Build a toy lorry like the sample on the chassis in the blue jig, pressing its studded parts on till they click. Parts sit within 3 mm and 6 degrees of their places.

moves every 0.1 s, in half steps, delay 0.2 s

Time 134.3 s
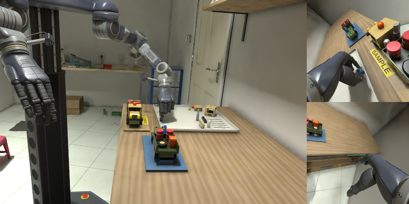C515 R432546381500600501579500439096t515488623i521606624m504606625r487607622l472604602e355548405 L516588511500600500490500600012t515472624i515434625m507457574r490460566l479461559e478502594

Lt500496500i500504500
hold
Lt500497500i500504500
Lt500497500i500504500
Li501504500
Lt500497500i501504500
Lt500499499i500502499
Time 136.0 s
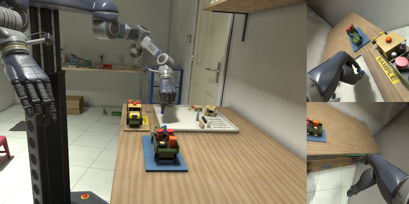C515 R432546382500600500579500439096t515488623i521606624m504606625r487607622l472604602e355548405 L516575504500600500490500600001t515466624i516442625m507456568r491460560l479461555e483493592

L494470382t502488497m500500497l500499498e585464402
L488470383m500499498r499499499e573466398
L482472385e562472395
L474472386498500500500e550478392
L470476390t502488496m500499499r500499499l500499499e540484394
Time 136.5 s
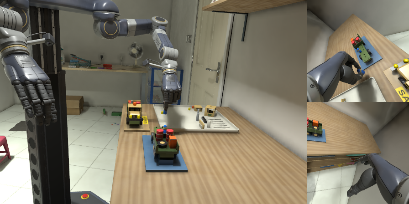C515 R432546381500600501579501439096t515488623i521606624m504606625r487607622l472604602e355548406 L517566473500600501491499600001t515466624i517442625m507456564r490459557l479459552e508482568

L469502402e531504401
L476530425e522524417
L486544459e513534449
L495542488e505530476
L498524502
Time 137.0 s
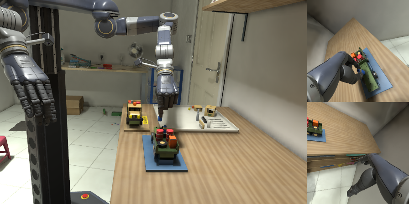C515 R432546381500600501579501439096t515488623i521606624m504606625r487607622l472604602e355548406 L510565444500600500491500600002t516465624i517442625m507455563r490458556l478458551e518481541

L498506504
hold
L498500502500502500500
hold
hold
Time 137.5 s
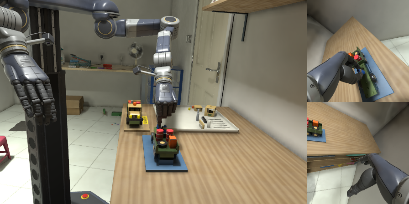C515 R432546381500600501579500439096t515488623i521606624m504606625r487607622l472604602e355548405 L509571443500600500491500600002t516465624i517442625m507455563r490458556l478458551e519485538

L502510502496500498500
L502522504494500498500
L500526504
L500522502498500500500
L498512502
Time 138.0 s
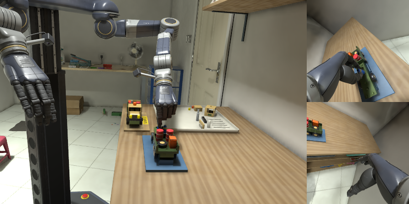C515 R432546381500600501579500439096t515488623i521606624m504606625r487607622l472604602e355548405 L510574443501600498492502600002t516465624i517442625m507455563r490458556l478458551e519487539

hold
hold
L500502502
hold
L500508502
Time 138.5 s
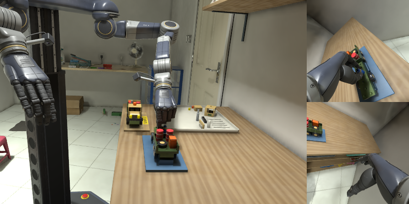C515 R432546381500600501579500439096t515488623i521606624m504606625r487607622l472604602e355548405 L510576443501600497492503600002t516465624i517442625m507455563r490458556l478458551e519490539

L500512502
L500514502
L500516502
hold
hold
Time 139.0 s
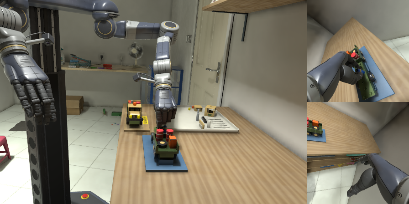C515 R432546381500600501579500439096t515488623i521606624m504606625r487607622l472604602e355548405 L510577443501600496492504600002t516466624i517443625m507455563r490458556l478458551e519491539

L500510502
L500504504
L500502504t503487496i501511496r500499500
L500502502
hold
hold
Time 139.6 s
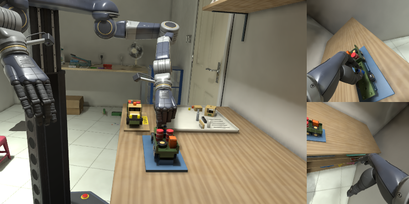C515 R432546381500600501579501439096t515488623i521606624m504606625r487607622l472604602e355548405 L510577443501600497492503600002t516466624i516443625m507455563r490458556l478458551e519491539

L500500502t502494498i501505498e500498496
Lt500501500i500501500e500498496
Lt500502500i500499500
L500496504t500503500i500497500
L500476504t500503500i499496500
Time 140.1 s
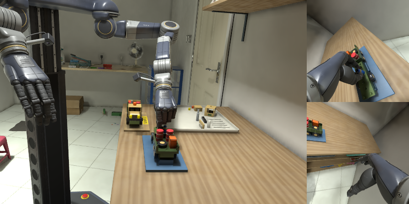C515 R432546381500600501579501439096t515488623i521606624m504606625r487607622l472604602e355548406 L510577443501600497492503600004t516468624i516442625m507455563r490457556l478458551e519490539

L502450504498498500500t500503500i499496500e498460504
L515430513500494500500i499496500m500500502r500501502l500501501
L537426524500488500500i500497500m500502504r500502503l500501503
L564458541500480500500i500498500m500502508r500503504l501502506
L587498557502474500500m500501504r500501506e487494549
